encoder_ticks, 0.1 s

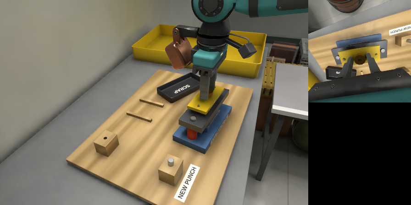R joints -7 2 97 0 81 5, 675 73 145, -1 0 -100, -4 100 0, 40. Camera 511 548 480, 46 -65 -60, -84 -54 -6
1972,2072,3150,2051,2970,2100,40

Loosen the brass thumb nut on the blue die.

1972,2072,3151,2052,2968,2527,40
